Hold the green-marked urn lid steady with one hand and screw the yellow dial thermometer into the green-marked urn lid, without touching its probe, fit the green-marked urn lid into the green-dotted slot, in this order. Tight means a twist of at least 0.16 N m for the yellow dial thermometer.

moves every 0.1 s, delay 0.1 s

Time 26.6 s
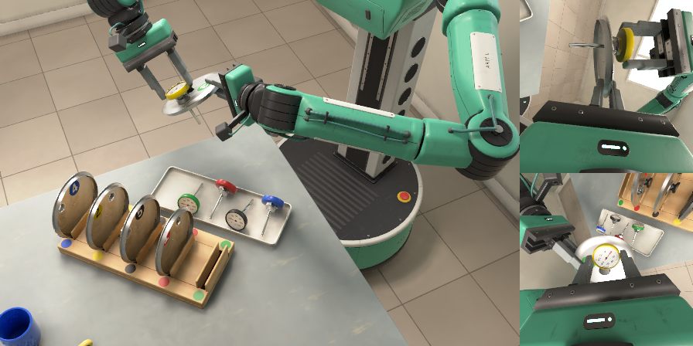C551 R463698466549582471413547487052e447626571 L479700473437535569473407523011e606690424

R501499501507512496509
hold
R501499502501501499500
hold
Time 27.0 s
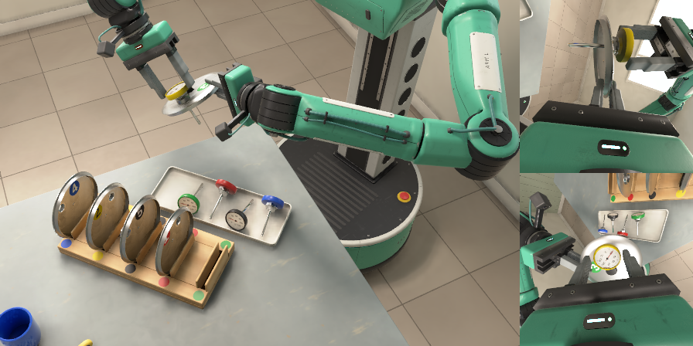C551 R463698465549582471417554512061e449624570 L479701473437536569473407523011e605690424

R500499502498497501500
R501499502488482507500e496507499
R501499502478465513500
R500499501474457515500
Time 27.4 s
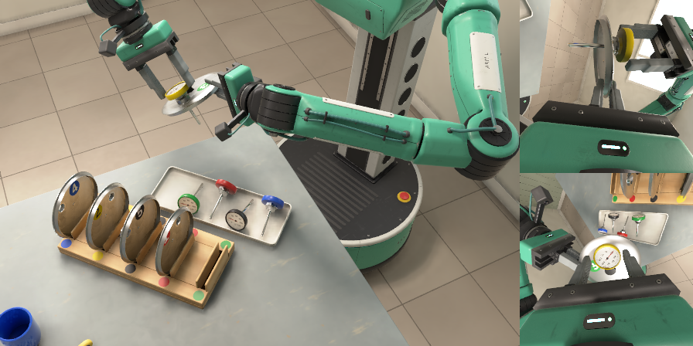C551 R463698466549582471414551498061e448624571 L479701473437536569473407523011e605690424

R499499501474457515500
R500499501474457516500
R501499502473456516500
R501499502473456515500
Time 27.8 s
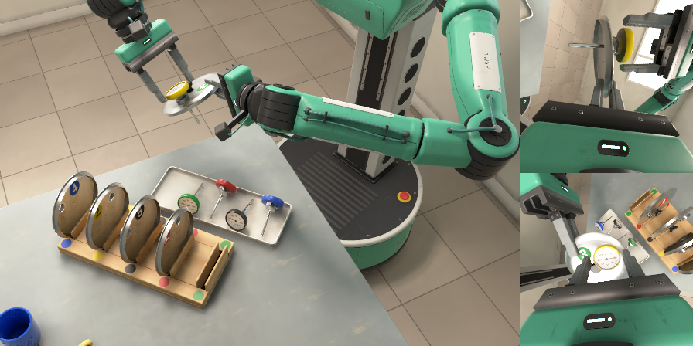C551 R463698466549582471431517430061e442632573 L479701473437536569473407523011e605690424

R500499502474457515500
R500499501474457515500
R501499501473457515500e494517500
R501499501473457515500
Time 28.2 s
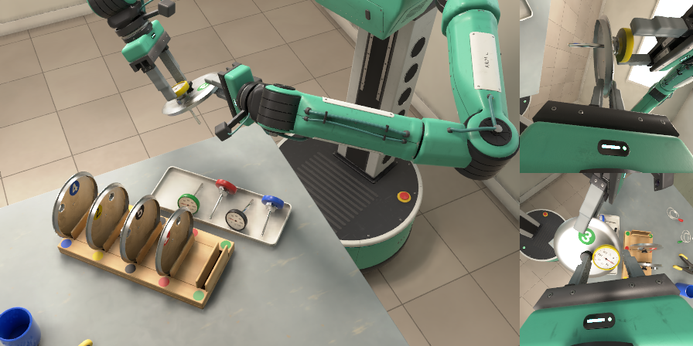C551 R463698466549582472492472404061e438641575 L479700473437536569473407523011e605690424

R501499502473456516500
R500499502473456516500
R500499501474457515500
R501499501474457515500
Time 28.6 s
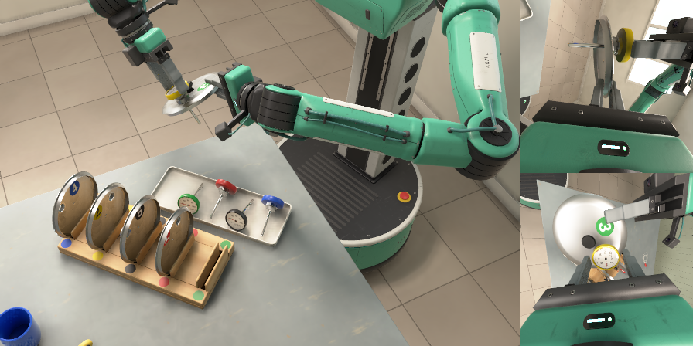C551 R463698466549582471558445440061e436648576 L479700473437536569473407523011e605690424

R501499501473456515500e498515497
R501499501473456516500
R501499501473457516500
R501499502474457515500
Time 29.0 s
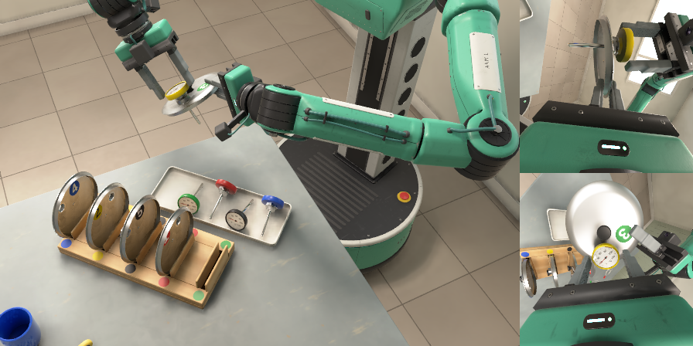C551 R463698466548583471587453513061e434654576 L479701473437536569473407523011e605690424

R500499501474456515500
R500499501474456515500
R501499501474457515500e500513496
R501499501474457516500
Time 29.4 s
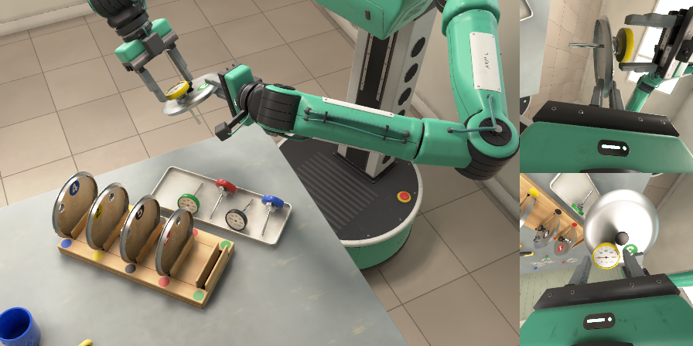C551 R463698466549582471562491578061e433662575 L479700473437536569473407523011e605690424

R501499502473456516500
R501499501473456515500
R500499501474456515500
R501499501474456516500e502510494
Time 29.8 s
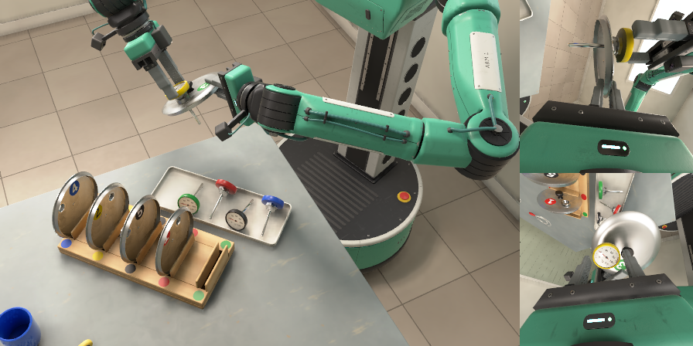C551 R463698466549582470498535594061e433667575 L479700473437536569473407523011e605690424

R501499501476460515500
R501499501485475509500
hold
hold
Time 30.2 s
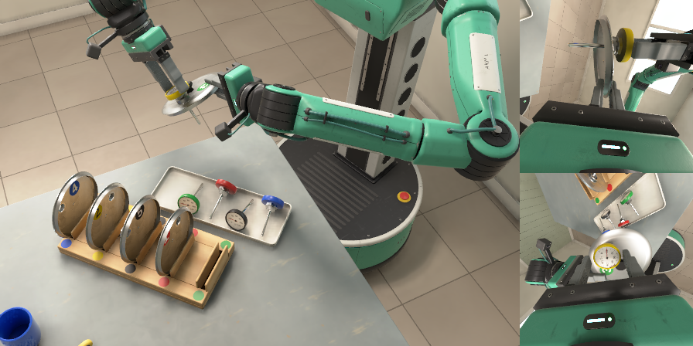C551 R463698465549582470444555562061e433671574 L479700473437536569473407523011e605690424

R501499502500500500500
hold
R500499502500500500489
hold
R500499502502503499500
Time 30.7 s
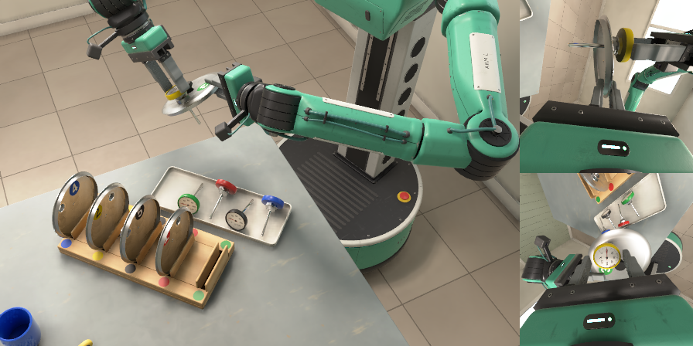C551 R463698466549582471443556561057e433671574 L479700473437536569473407523011e605690424

R501499502511519493500
R501499502521536487500
R501499502526543485500e500486501
R501498501527544485500
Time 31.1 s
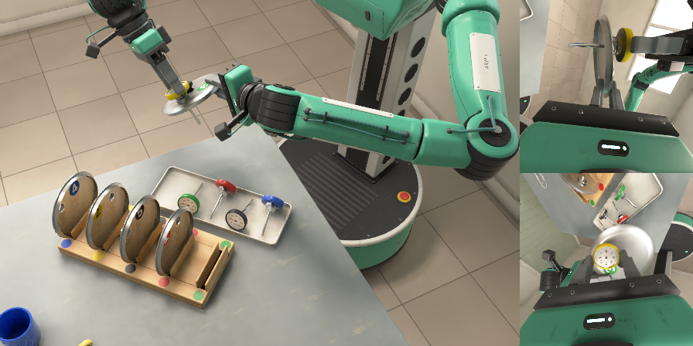C551 R463699466549582470469548582052e433670575 L479701473438536570473407523011e605691424

R501498501526544484500
R501500501526544484500
R500499501527544484500
R501499502527544485500
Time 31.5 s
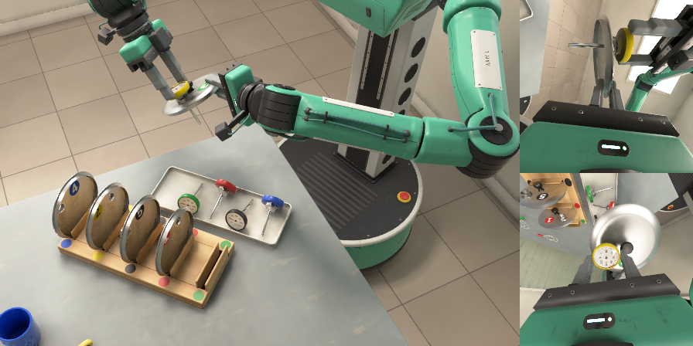C551 R463699466549582471539510592052e433664576 L479701473438536570473407524011e605689424

R502499502526544485500e502486500
R501498502526545485500
R501498501527545484500
R501498501527544484500
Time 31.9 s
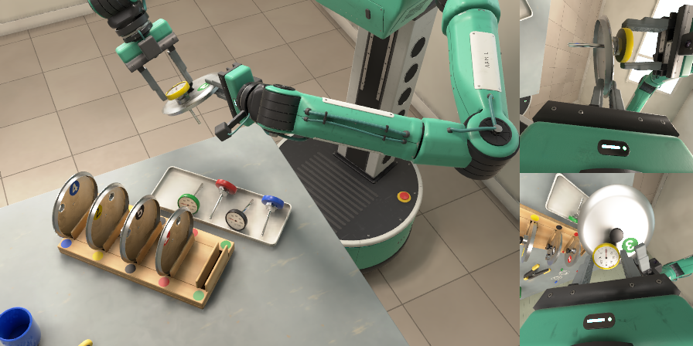C551 R463699466549582471584465542052e433658576 L479701473438536570473407524011e605690424

R501500501526544485500e504485497
R501499501526544485500
R502499502527544485500
R502499502527544485500
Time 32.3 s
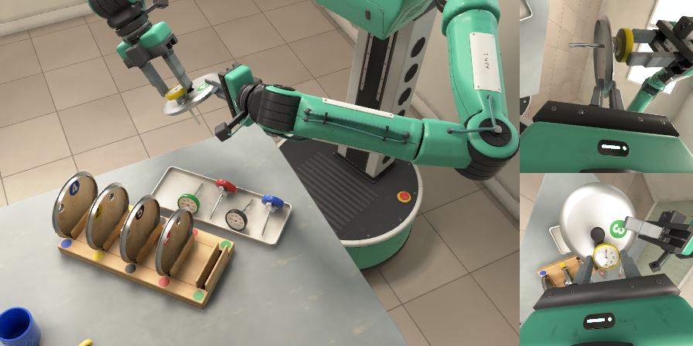C551 R463699466549582471574443465052e435651576 L479700473437535570473407523011e605690424

R502499501527544485500
R501499501527544484500e507483494
R502499501527544484500
R502499502527544485500
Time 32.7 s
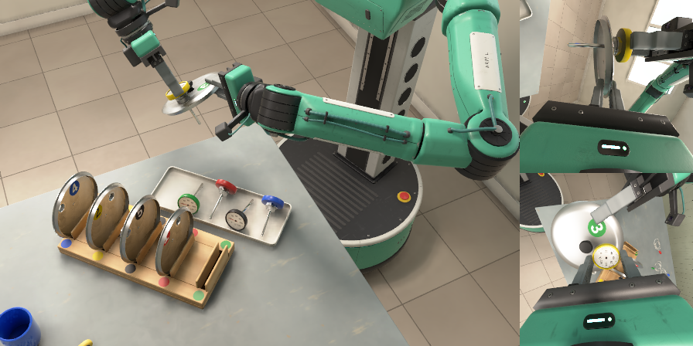C551 R463699466549582471517458411052e437644576 L479700473437535570473407523011e605690424

R502499502527543485500
R502499501527543484500
R502499501527544484500
R502499501527544484500e512482492
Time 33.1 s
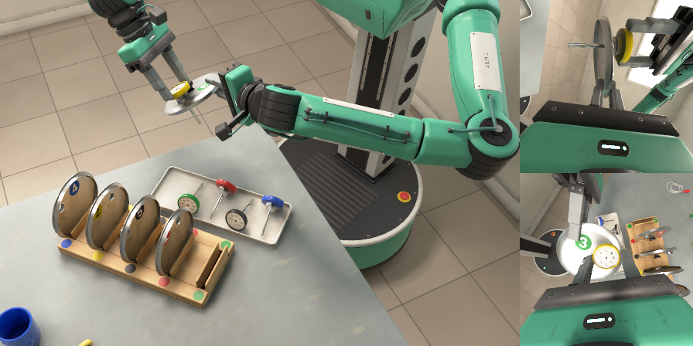C551 R463699466549582471449500414052e440636575 L479700473437536569473407523011e605690424

R502499501527544484500
R502498501526542485500
R502499501523536487500
R501499502518530490500
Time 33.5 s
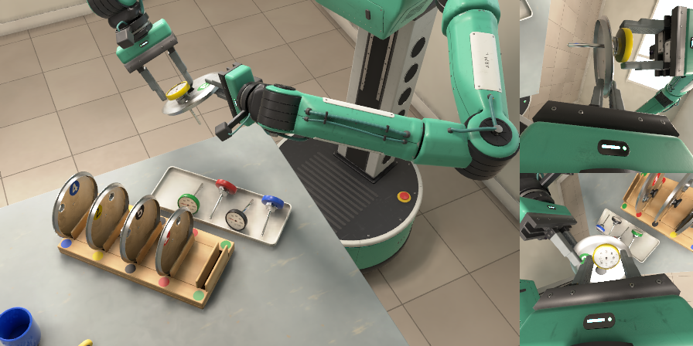C551 R463699466549582471414542472052e445627572 L479700473437535570473407523011e605690424

R501499502512521493500
R501499502507512496508
R501499501504505498500
hold
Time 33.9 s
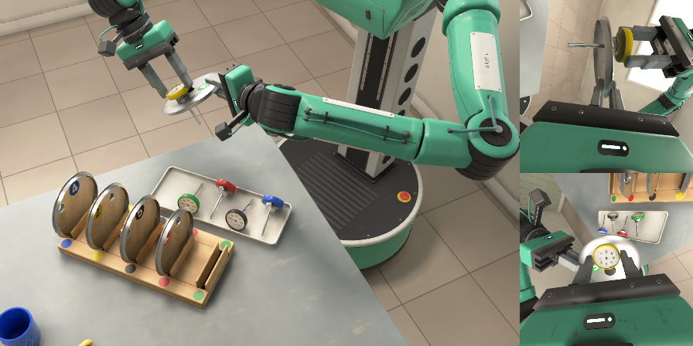C551 R463699466549582470416554511053e448624571 L479700473438535570473407523011e605690424

hold
R501499502498497501500
R501499502488481507500
R500499502478465513500
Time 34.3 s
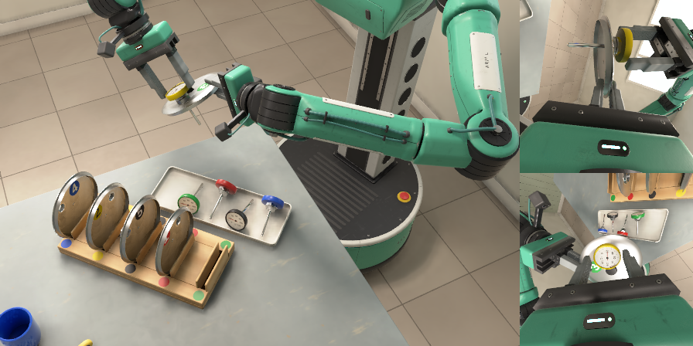C551 R463699466549582471416554511060e448624571 L479701473437536569473407523011e605690424

R500499502474458515500
R500499502473456515500
R500499501473456515500
R500499501474457516500
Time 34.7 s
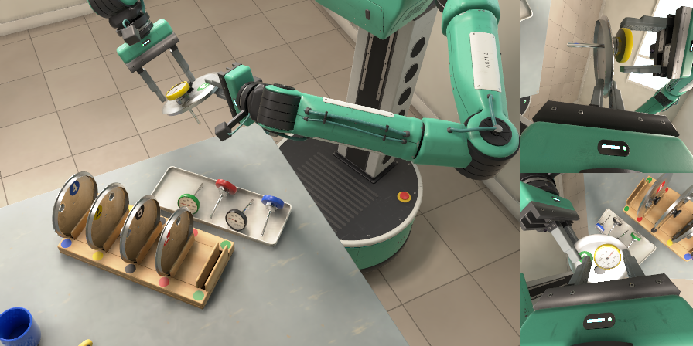C551 R463699466549582471422527444060e443631573 L479700473437536569473407523011e605690424

R501499501474457516500
R501499502473457515500e493518500
R500499502473457515500
R500499502473457516500
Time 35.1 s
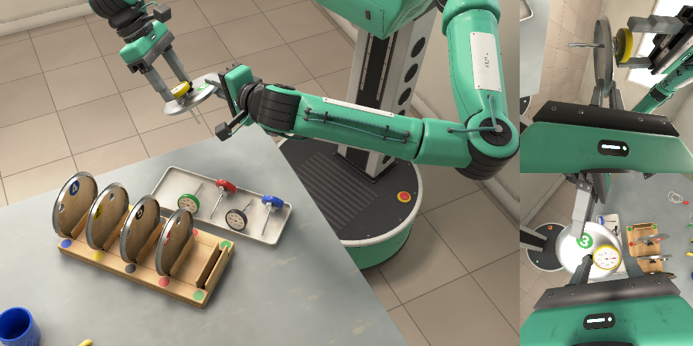C551 R463699466549582471474482405060e439639575 L479700473437536569473407523011e605690424

R501499501474456516500
R501499501474456515500
R501499501473457515500
R500499501473457515500
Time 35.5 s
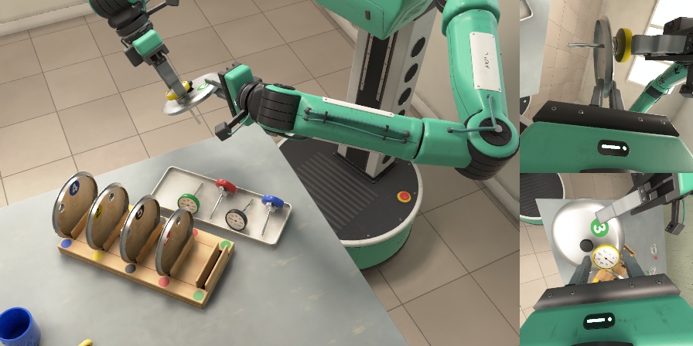C551 R463699466549582471543449426060e436647576 L479700473437536569473407523011e605690424

R500499502474457516500e498514496
R501499501473456516500
R502499501473456515500
R501499501474457515500
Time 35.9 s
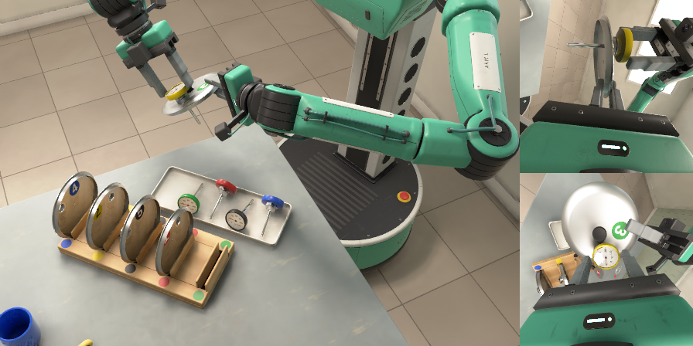C551 R463698466549582471585447494060e434654576 L479700473437536569473407523011e605690424

R500499502474457516500
R500499501473456516500e499515498
R501499501474456515500
R501500501474457515500
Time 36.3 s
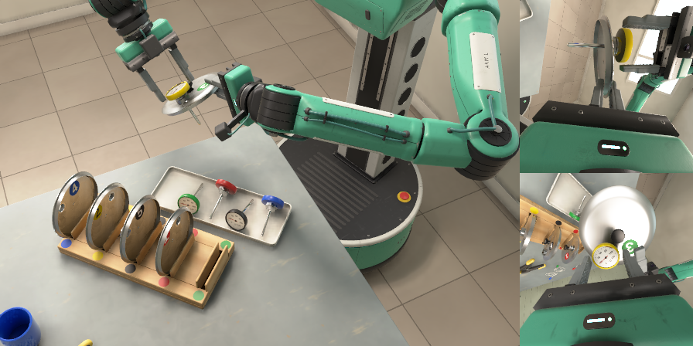C551 R463698466549582471573480565060e433661576 L479700473437536569473407523011e605690424

R501500501474457515500
R500499502473456516500e501510495
R500499502473456516500 Le498500500
R501498501474457515500
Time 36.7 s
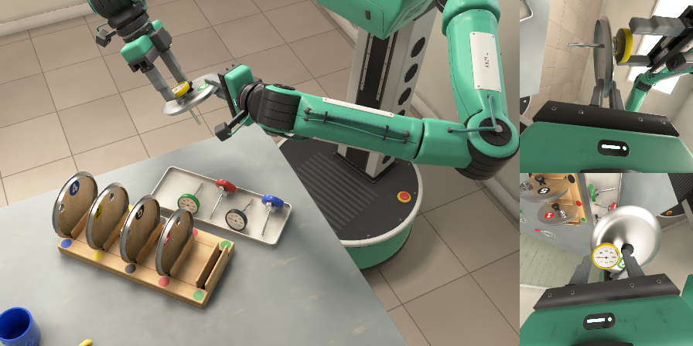C551 R463699466549582471515525596060e433666575 L479701473437536569473407523011e605691424

R501498501474457515500
R501500501476459515500
R501499501485474509500
R501499501495491503500
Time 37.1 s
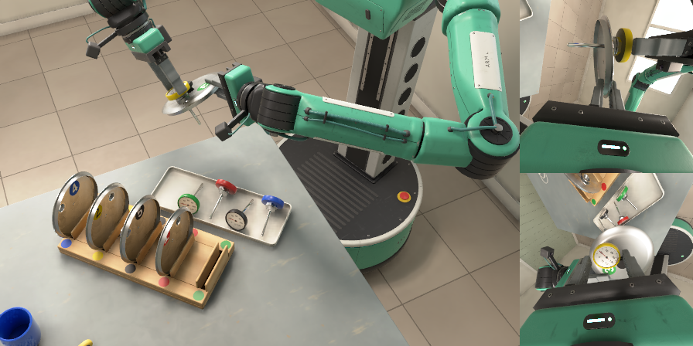C551 R463698466549582471450554567060e433670574 L479701473437536569473407523011e605690424

hold
hold
hold
hold
R501499502
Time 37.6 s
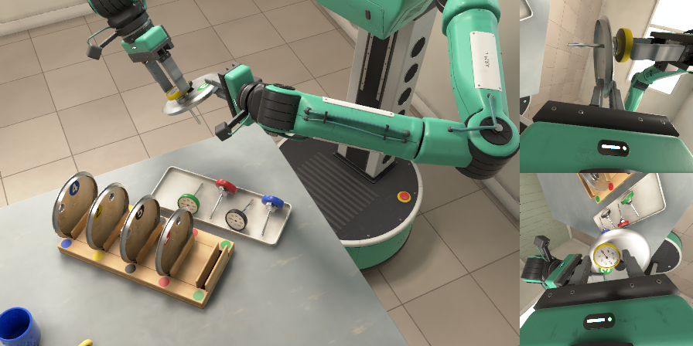C551 R463699466549582471443555561060e433671574 L479700473437536569473407523011e605690424

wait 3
R501499501499500500489
R501500500501503499500
R501500500511518494500
R501499501521534488500
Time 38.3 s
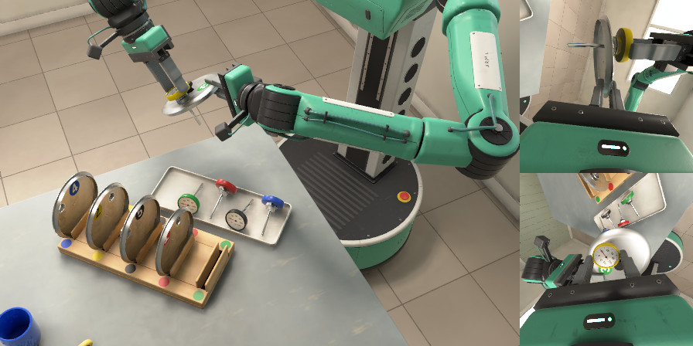C551 R463699466549582471445555562051e433671574 L479701473437536569473407523011e605689424

R501499501524541486500
R500499501525542486500
R500499502525542485500
R501499501525543485500e501487499
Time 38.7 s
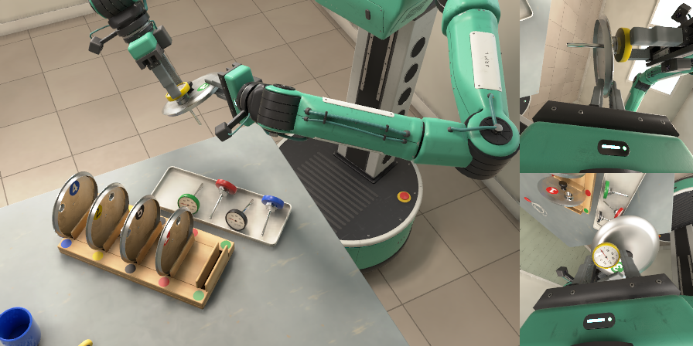C551 R463699466549582471501533594051e433667575 L479700473437536569473407523011e605690424

R501499501526543485500
R501499501525542485500
R501499501525542486500
R501499502526542486500
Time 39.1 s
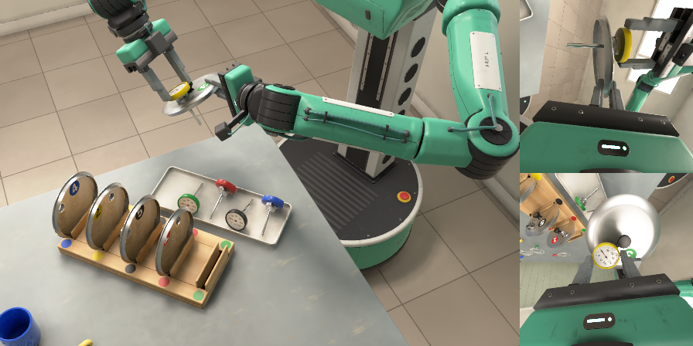C551 R463699466549582471562490577052e433662575 L479700473438536569473407524011e605690424

R501499502525542486500e503485497
R501499501525542486500
R501499502525542485500
R502499501525542485500
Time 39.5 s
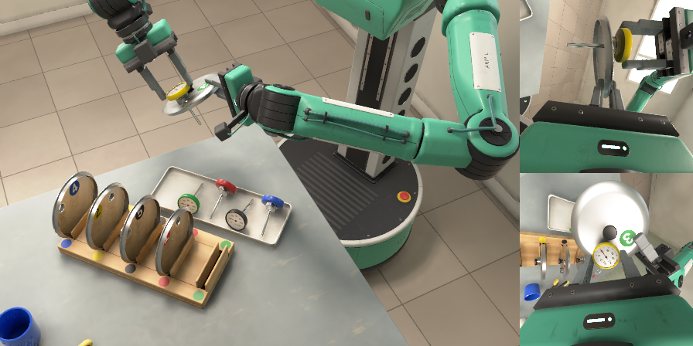C551 R463699466549583472587453515052e434656575 L479701473438536570473407523011e605690424

R502499502526542486500
R502499502526542486500
R503499502526542486500e505484496
R502499501526542485500
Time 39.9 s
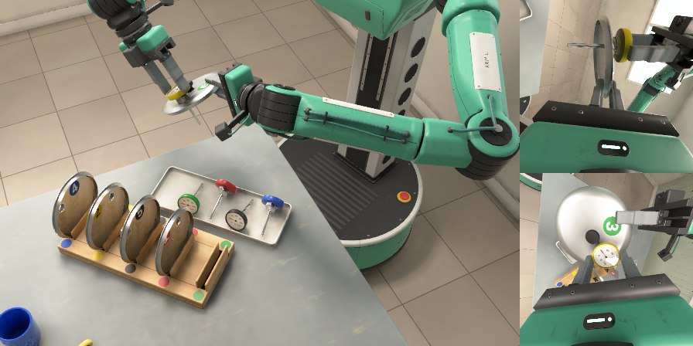C551 R463699466549582471560444443052e435650576 L479700473438535570473407523011e605690424

R503499501526542485500
R502499501526542486500
R502498501526541486500
R503499502525540485500e508485494
